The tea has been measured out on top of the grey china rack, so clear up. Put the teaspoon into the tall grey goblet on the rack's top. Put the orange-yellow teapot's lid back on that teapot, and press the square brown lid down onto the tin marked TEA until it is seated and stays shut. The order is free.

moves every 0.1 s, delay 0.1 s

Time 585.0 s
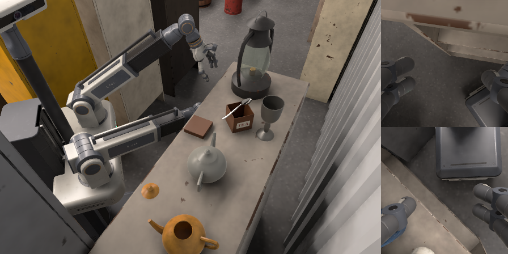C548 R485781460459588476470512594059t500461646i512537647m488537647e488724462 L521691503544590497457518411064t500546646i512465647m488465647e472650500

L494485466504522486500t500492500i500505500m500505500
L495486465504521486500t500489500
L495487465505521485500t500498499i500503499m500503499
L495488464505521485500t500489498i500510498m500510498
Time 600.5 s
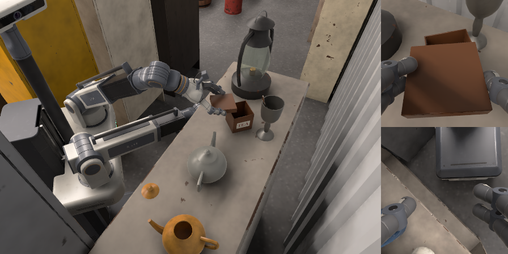C548 R485781460459588476470512594059t500461646i512537647m488537647e488724462 L530667426580557517514510401071t500548645i512464646m488455647e464645427

L510506498501491500500
hold
hold
hold
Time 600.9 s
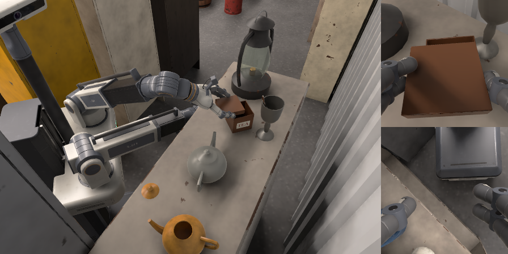C548 R485781460459588476470512594059t500461646i512537647m488537647e488724462 L533669425579557524522511403071t500548645i512464646m488455647e467646423

L507498501499501498500
L515499503498501495500
L519501503497500493500
L517502502496500492500
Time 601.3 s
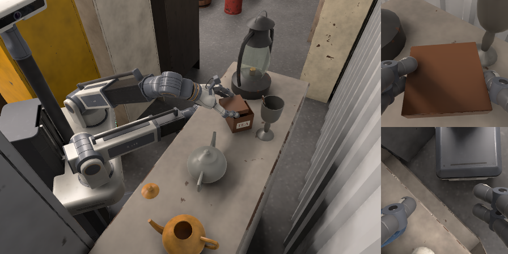C548 R485781460459588476470512594059t500461646i512537647m488537647e488724462 L539669426582553522521507403071t500548645i512464646m488455647e470648424

L510503501497500494500
L503504500
L502502500
L503500500
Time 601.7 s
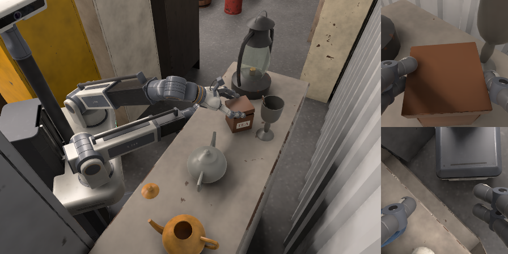C548 R485781460459588476470512594059t500461646i512537647m488537647e488724462 L542671426585549521522503402071t500548645i512464646m488455647e472652425

L502499499
L501499497
L500499497501500501500
L500499498502500502500
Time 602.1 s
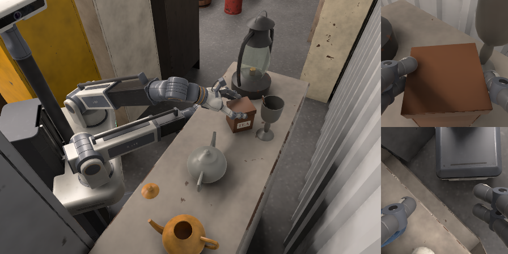C548 R485781460459588476470512594059t500461646i512537647m488537647e488724462 L543671426584549521522504402071t500548645i512464646m488455647e473652425

L500500499502500504500
L499501499502500505500
L499502500502500505500
L499502500502500504500
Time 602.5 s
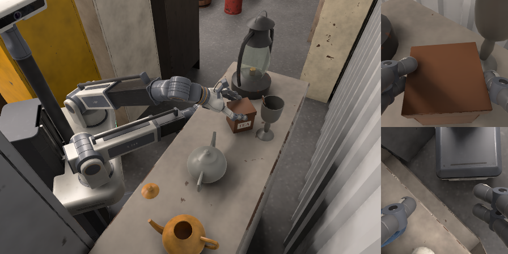C548 R485781460459588476470512594059t500461646i512537647m488537647e488724462 L543672425581554522521509403071t500548645i512464646m488455647e475650423

L499501501
L499500500501500501500
hold
hold
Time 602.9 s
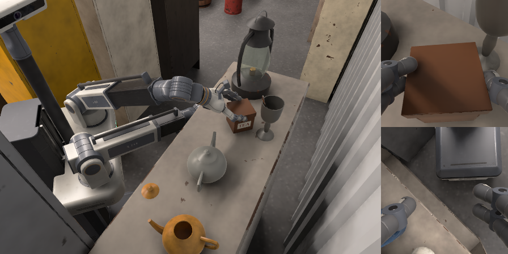C548 R485781460459588476470512594059t500461646i512537647m488537647e488724462 L543673425579556523521511403071t500548645i512464646m488455647e476650422

Lt500493500i500502500m500508500
L499500499t500484499i500509499m500515499
Lt500473496i500516497m500523497
L499500498t500468494i500519495m500530495
L499500498
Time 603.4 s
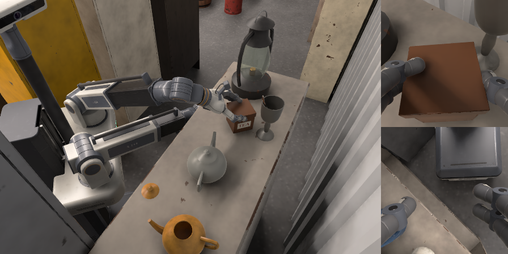C548 R485781460459588476470512594059t500461646i512537647m488537647e488724462 L544673425579556523521511403060t500542645i512478644m488452647e476650422

L499501498i500509498m500537494
L499501499i500504500m500538493
L499501499i500501500m500539493
L499503499
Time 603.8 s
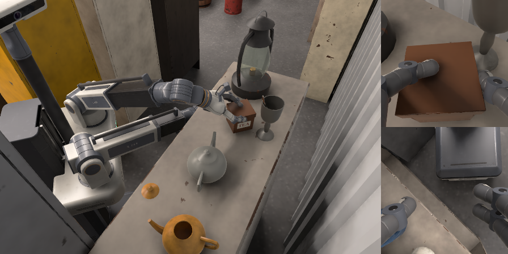C548 R485781460459588476470512594059t500461646i512537647m488537647e488724462 L544674424579556523521511403055t500541645i512486642m488451647e476651421

L499505500
L499506500
L499508500
L499509500
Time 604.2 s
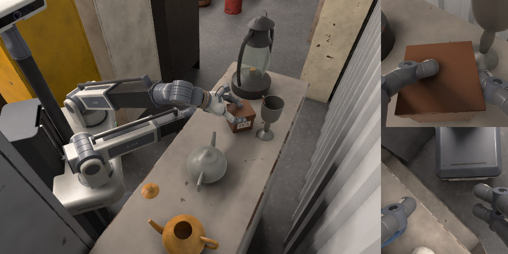C548 R485781460459588476470512594059t500461646i512537647m488537647e488724462 L544675424580555524521511403055t500541645i512486642m488451646e476652421

L499510500
Lt500472493m500535494
hold
L499510500
L499510500
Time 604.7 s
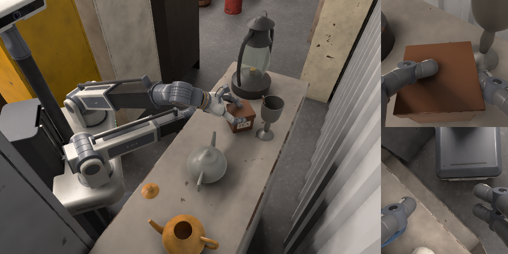C548 R485781460459588476470512594059t500461646i512537647m488537647e488724462 L544675424580554524521511403055t500540645i512485642m488450646e476653421

L499509500
L499505500
L499501501
L499497501
L498494501
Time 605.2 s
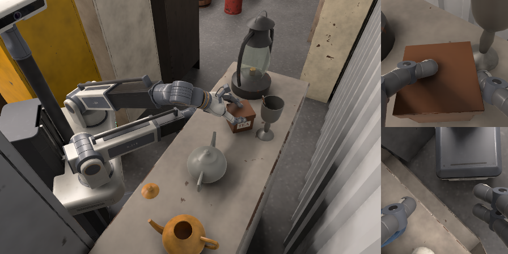C548 R485781460459588476470512594059t500461646i512537647m488537647e488724462 L544675424580556524521511403055t500539645i512485642m488449646e476652421

hold
hold
L499498500
hold
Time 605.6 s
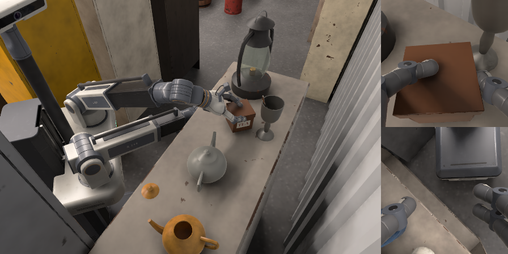C548 R485781460459588476470512594059t500461646i512537647m488537647e488724462 L544674424579556523521511403055t500539645i512486642m488449646e476651421

hold
L499499500
L499501500
hold
L498500501t500480496m500528498
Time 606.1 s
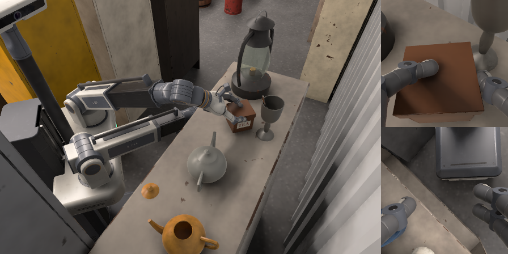C548 R485781460459588476470512594059t500461646i512537647m488537647e488724462 L544674424579556523521511403055t500539645i512486642m488449646e476651421

Lt500493499m500510500
L499499500t500501500i500499500m500499500
Lt500502500i500498500m500498500
Lt500503500i500496500m500498500
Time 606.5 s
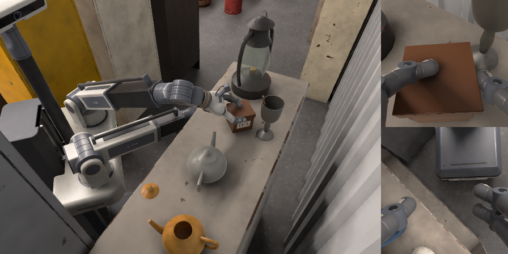C548 R485781460459588476470512594059t500461646i512537647m488537647e488724462 L544675424579556523521511403057t500541645i512485642m488447646e476651421

Lt500504500i500495501m500497500
Lt500511500i500476504m500489500
Lt500516500i500466504m500486500
Lt500513501i500469503m500490500
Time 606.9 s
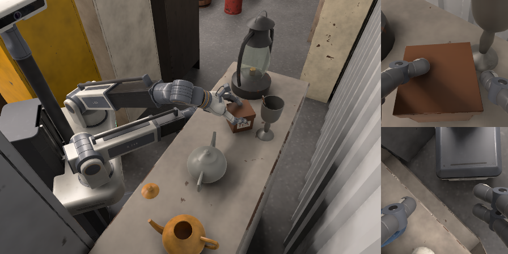C548 R485781460459588476470512594059t500461646i512537647m488537647e488724462 L544675424579556523521511403076t500549645i512471645m488440646e476651421

Li500479501m500498500
Lt500502500m500504500
Li500495500m500506500
Lm500506500
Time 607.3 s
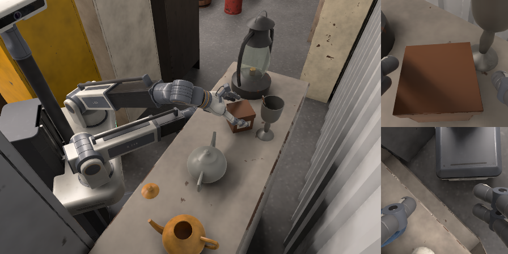C548 R485781460459588476470512594059t500461646i512537647m488537647e488724462 L544675424579556523521511403101t500558645i512444647m488436646e476651421

Lm500505500
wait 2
L497493501
L495486502500501499500
L491477500500505498500
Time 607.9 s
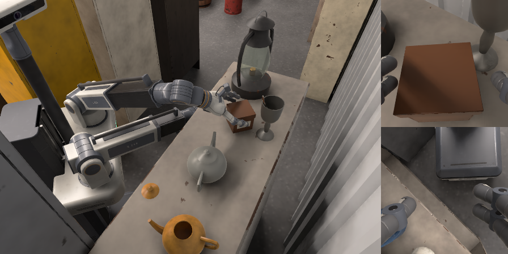C548 R485781460459588476470512594059t500461646i512537647m488537647e488724462 L544674424579556523521511403099t500558645i512443647m488442646e476651421

L484471496501509497500t500497500i500503500m500505500
L473471486501515496500t500489500i500511500m500513500
L463474475502520495500i500511500m500513500
L458481469502522495500t500491500i500511500m500513500
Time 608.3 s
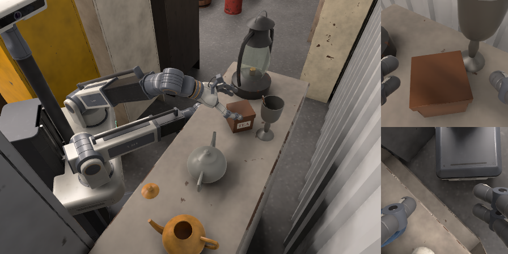C548 R485781460459588476470512594059t500461646i512537647m488537647e488724462 L537663421584553513509511401090t500555645i512447647m488447646e468644424

L456489465501522496500t500495500i500511500m500512500
L456495464501520496500t500495500i500512500m500512500
L456499464502520496500t500494500i500505500m500505500
L456503464502519496500t500492500i500505500m500504500
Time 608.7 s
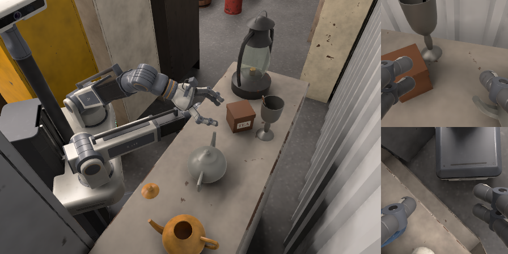C548 R485781460459588476470512594059t500461646i512537647m488537647e488724462 L520658405587547487478514403066t500545645i512461647m488463646e450644426

L456506464502519497500t500498500i500501500m500501500
L457508463502519497500t500494499i500508499m500507499
L458509463501519497500t500497500i500503500m500502500
L458512464501519497500t500495500i500501500
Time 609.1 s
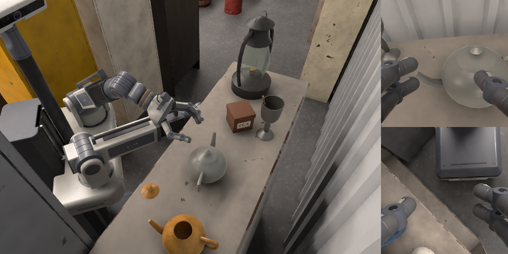C548 R485781460459588476470512594059t500461646i512537647m488537647e488724462 L501660389583543465453520414056t500539645i512466647m488467646e436648424

L458513464502519496500t500493500i500505500m500504500
L459515464502519496500t500485497i500511497m500511498
L460517465502520497500t500500501i500499500m500498500
L462521467502520497500t500504501
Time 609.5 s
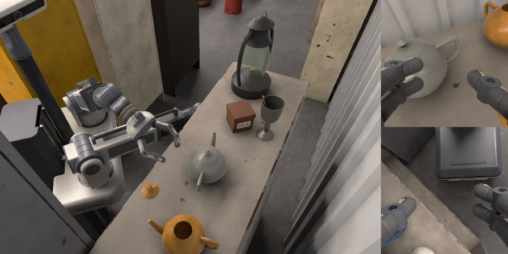C548 R485781460459588476470512594059t500461646i512537647m488537647e488724462 L484666372573540445433525430040t500530644i512472646m488472646e426656422

L465524471502519496500m500493501
L474524479502516496500t500503500
L484522487503513497500
L493513494502507498500i500499500
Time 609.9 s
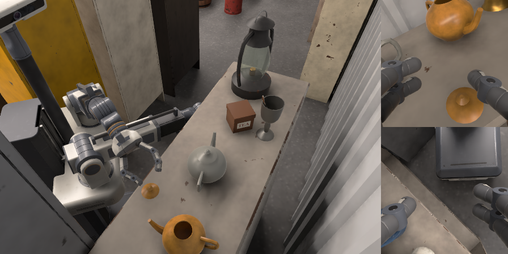C548 R485781460459588476470512594059t500461646i512537647m488537647e488724462 L469676359558539428419532451048t500533645i512468647m488468646e421665420

hold
L499500500
L499499500
L499500500t500496500i500504500m500504500
L500508499t500495500i500505500m500505500
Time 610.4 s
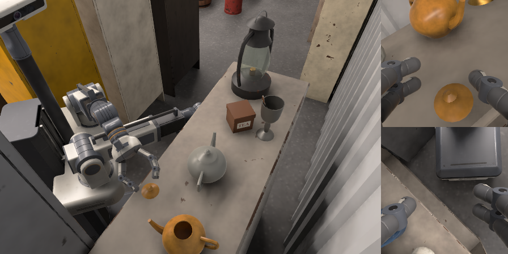C548 R485781460459588476470512594059t500461646i512537647m488537647e488724462 L468680357554539426416534457049t500534645i512467647m488467646e422668420

L501516499t500495500i500505500
L501517499t500499500i500501500m500501500
L500513500t500496499i500503499m500503499
L500509500t500498500i500502500m500502500
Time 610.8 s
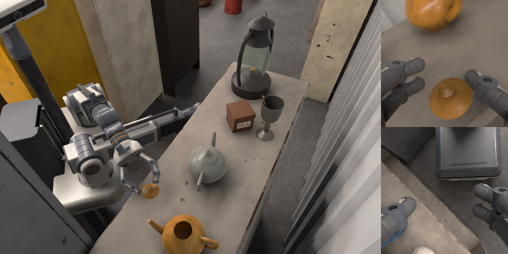C548 R485781460459588476470512594059t500461646i512537647m488537647e488724462 L468685357554539426416534457040t500530645i512472647m488472646e422672420

L500506501t500497500i500502500
L499504500i500502501m500502501
L499503500t500496500i500505500m500504500
Lt500496500i500505500m500505500
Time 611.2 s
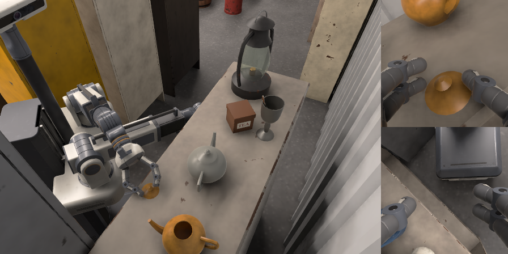C548 R485781460459588476470512594059t500461646i512537647m488537647e488724462 L468689357554539426416534457035t500527645i512474647m488474646e422675420

Lt500496500i500505500m500505500
Lt500496500i500505500m500505500
Lt500496500i500505500m500505500
Lt500496500i500505500m500505500
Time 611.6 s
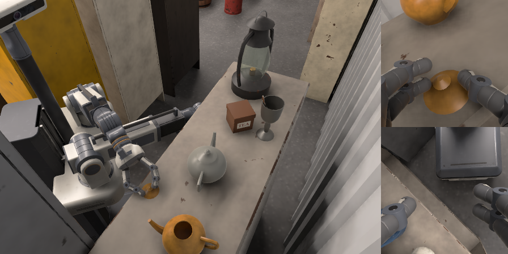C548 R485781460459588476470512594059t500461646i512537647m488537647e488724462 L468689357554539426416534457024t500521645i512481647m488480647e422676420

Lt500496500i500505500m500505500
Lt500496500i500505500m500505500
Lt500496500i500505500m500501500
Lt500496501i500505500m500499500
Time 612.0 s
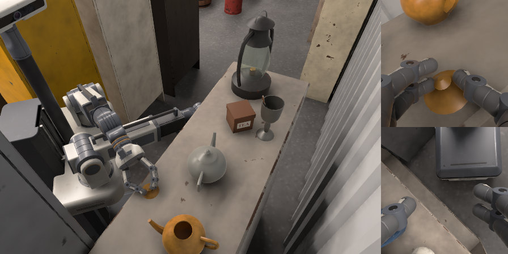C548 R485781460459588476470512594059t500461646i512537647m488537647e488724462 L468689357554539426416534457015t500517645i512486647m488484647e422676420

Lt500496501i500505500
Lt500495500i500505500
Lt500494500i500506500
Lt500494500
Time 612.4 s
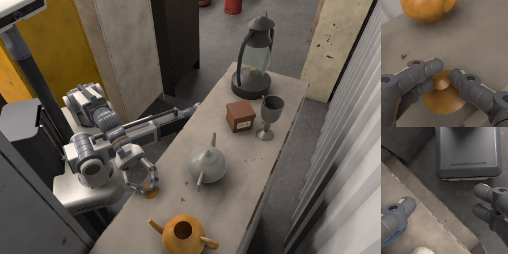C548 R485781460459588476470512594059t500461646i512537647m488537647e488724462 L468689357554539426416534457008t500512646i512491647m488483647e422676420

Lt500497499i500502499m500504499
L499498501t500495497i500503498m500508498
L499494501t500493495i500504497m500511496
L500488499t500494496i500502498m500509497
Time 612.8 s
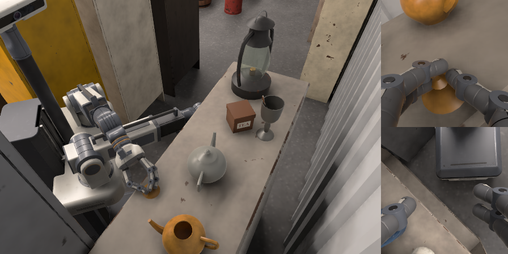C548 R485781460459588476470512594059t500461646i512537647m488537647e488724462 L468689357554539426416534457002t500509646i512496646m488483647e422675420

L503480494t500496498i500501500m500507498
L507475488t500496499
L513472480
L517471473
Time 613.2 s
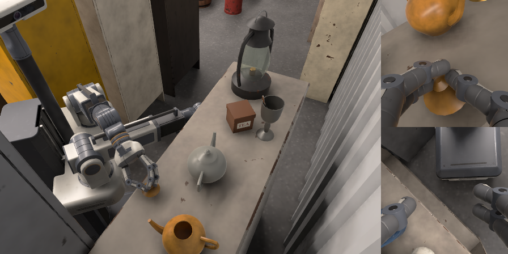C548 R485781460459588476470512594059t500461646i512537647m488537647e488724462 L470682354554539426416534457002t500509645i512498645m488483647e424669417

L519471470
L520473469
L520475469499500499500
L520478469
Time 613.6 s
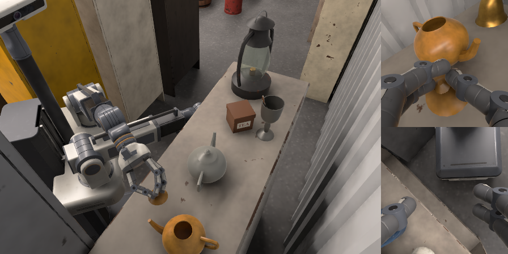C548 R485781460459588476470512594059t500461646i512537647m488537647e488724462 L480669340554539426416534457002t500509645i512498645m488483647e435656401

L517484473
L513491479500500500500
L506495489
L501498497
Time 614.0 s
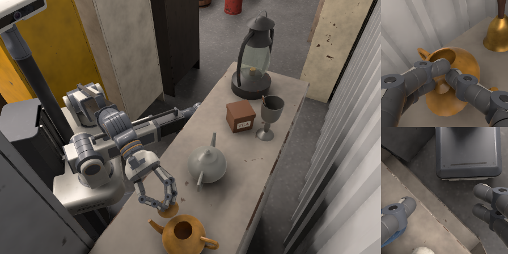C548 R485781460459588476470512594059t500461646i512537647m488537647e488724462 L487664330554539426416534457002t500509645i512498645m488483647e441651392

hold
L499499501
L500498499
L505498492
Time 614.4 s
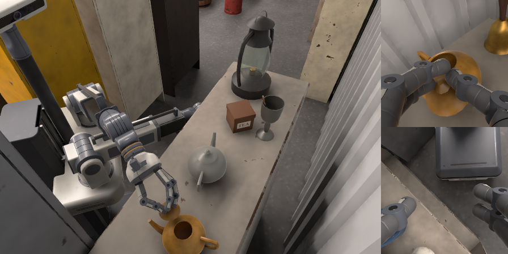C548 R485781460459588476470512594059t500461646i512537647m488537647e488724462 L487664329554539426417534457002t500509645i512498645m488483647e441651392

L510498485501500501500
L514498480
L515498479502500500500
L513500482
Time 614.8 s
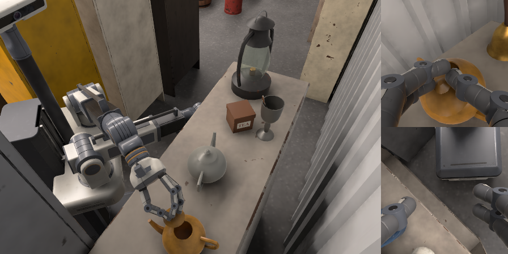C548 R485781460459588476470512594059t500461646i512537647m488537647e488724462 L491664324554540426416533457002t500509645i512498645m488483647e445650386

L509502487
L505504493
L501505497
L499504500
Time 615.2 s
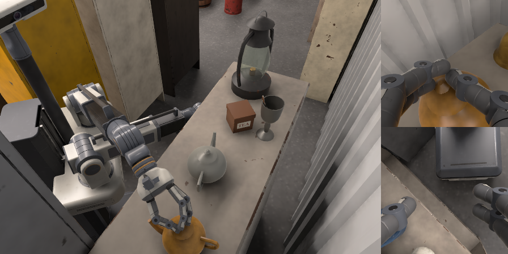C548 R485781460459588476470512594059t500461646i512537647m488537647e488724462 L496665317554541427416534457002t500509645i512498645m488483647e450651380

hold
L499499501
hold
hold
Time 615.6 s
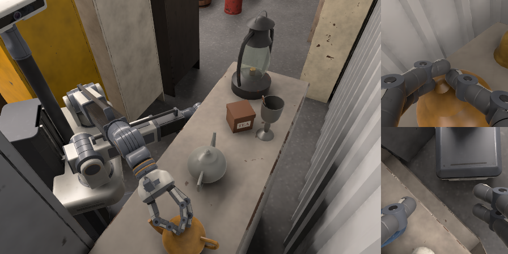C548 R485781460459588476470512595059t500461646i512537647m488537647e488724462 L496666317554541427416534457002t500509646i512498645m488483647e450651380

hold
hold
L499499501
hold
hold
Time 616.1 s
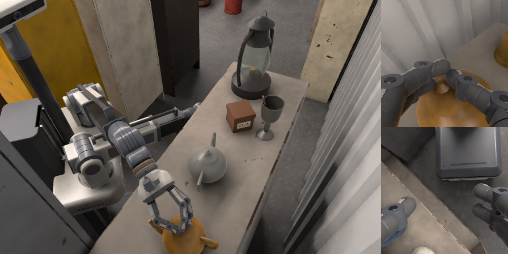C548 R485781460459588476470512594059t500461646i512537647m488537647e488724462 L496666317554541427416534457002t500509646i512498645m488483647e450651380

L499499501501500500500t500498499m500504499
Lt500499500m500501500
Lt500502500i500498500m500498500
Lt500503500i500497500m500497500
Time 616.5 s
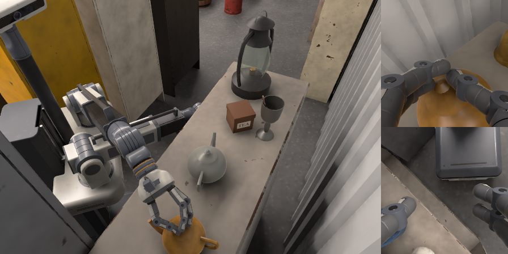C548 R485781460459588476470512595059t500461646i512537647m488537647e488724462 L496666317554542427416535458003t500510646i512498645m488482647e450651380

Lt500504499i500495500m500496499
Lt500509500i500487501m500493500
Lt500514500i500480501m500487500
Lt500512500i500483501m500492500
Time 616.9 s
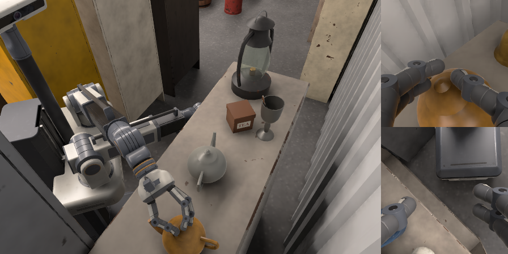C548 R485781460459588476470512594059t500461646i512537647m488537647e488724462 L496666317554542427416535458022t500520646i512486646m488475647e450651380

Li500489501m500497500
Lm500503500
hold
hold
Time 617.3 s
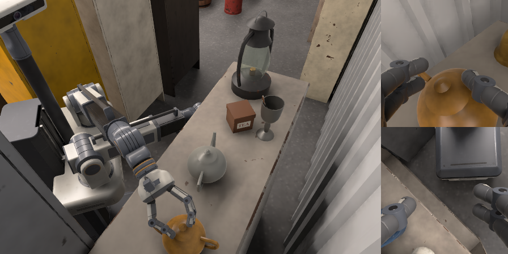C548 R485781460459588476470512594059t500461646i512537647m488537647e488724462 L496666317554542427416535458036t500527645i512475647m488472647e450651380

L498493503i500499500
L496487505
L492481511
L487476518501500501500
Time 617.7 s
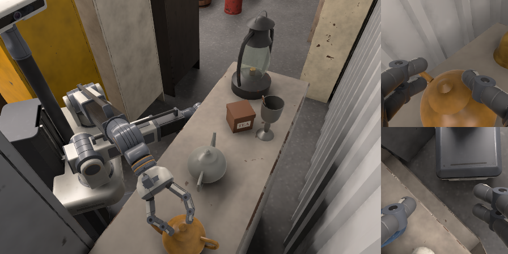C548 R485781460459588476470512595059t500461646i512537647m488537647e488724462 L495662320554542427416535458036t500527645i512474647m488474647e448647382

L481474527502500502500
L477474533503500502500
L479478531
L484483523502500501500
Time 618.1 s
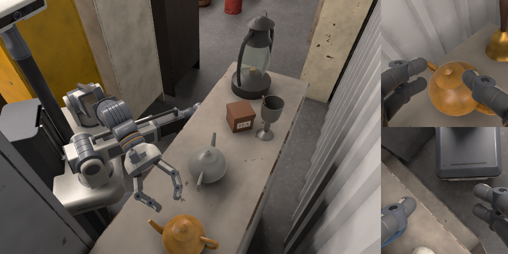C548 R485781460459588476470512595059t500461646i512537647m488537647e488724462 L487653330553545428416534459036t500527645i512474647m488474647e443639389

L491491513501500501500
hold
hold
hold
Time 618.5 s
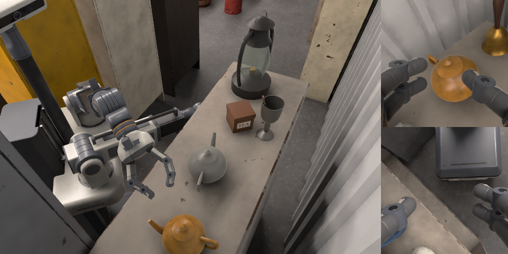C548 R485781460459588476470512595059t500461646i512537647m488537647e488724462 L484650335553546429415533459036t500527645i512474647m488474647e440635395

hold
hold
hold
hold
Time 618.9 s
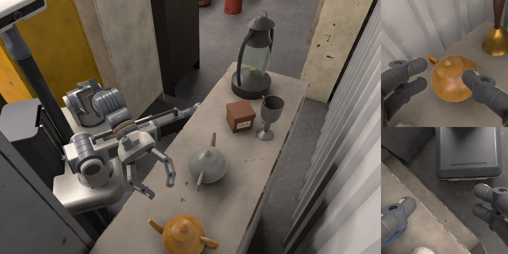C548 R485781460459588476470512594059t500461646i512537647m488537647e488724462 L484650335553546429415533459036t500527645i512474647m488474647e440635395

hold
hold
hold
hold
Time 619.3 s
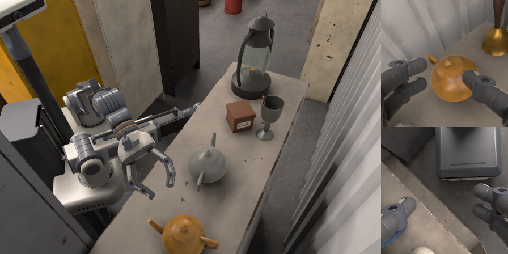C548 R485781460459588476470512594059t500461646i512537647m488537647e488724462 L484650335553546429415533459036t500527645i512474647m488474647e440635395

done
